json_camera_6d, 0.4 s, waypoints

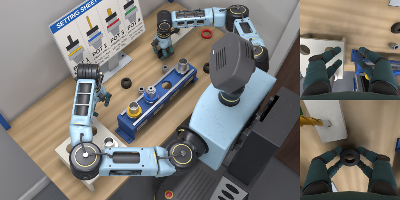R 60 -227 1628, -1 52 85, 59 69 -42, 34, tips 19 -25 131, 19 25 131, -19 23 131, -19 -24 131. L -204 25 1304, 0 51 86, 62 -67 40, 40, tips 19 28 131, 19 -28 131, -19 -28 131, -19 28 131. Base. Camera 1301, 0 -52 -86
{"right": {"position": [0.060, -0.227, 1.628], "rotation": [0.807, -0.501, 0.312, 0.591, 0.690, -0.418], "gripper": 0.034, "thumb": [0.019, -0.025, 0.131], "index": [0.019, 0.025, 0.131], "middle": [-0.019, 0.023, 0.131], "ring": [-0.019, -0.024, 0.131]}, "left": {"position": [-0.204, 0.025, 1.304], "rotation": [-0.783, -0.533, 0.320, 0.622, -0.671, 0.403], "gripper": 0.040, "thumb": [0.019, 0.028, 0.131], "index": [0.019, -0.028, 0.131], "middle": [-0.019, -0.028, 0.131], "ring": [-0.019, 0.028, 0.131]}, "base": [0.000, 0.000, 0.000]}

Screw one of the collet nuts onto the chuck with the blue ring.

{"right": {"position": [0.053, -0.229, 1.546], "rotation": [0.624, -0.664, 0.411, 0.781, 0.535, -0.321], "gripper": 0.019, "thumb": [0.019, -0.017, 0.129], "index": [0.019, 0.011, 0.127], "middle": [-0.019, 0.010, 0.127], "ring": [-0.019, -0.011, 0.127]}, "left": {"position": [-0.204, 0.026, 1.304], "rotation": [-0.783, -0.534, 0.319, 0.622, -0.665, 0.413], "gripper": 0.040, "thumb": [0.018, 0.028, 0.131], "index": [0.019, -0.028, 0.131], "middle": [-0.019, -0.028, 0.131], "ring": [-0.019, 0.029, 0.131]}, "base": [0.001, 0.000, -0.001]}
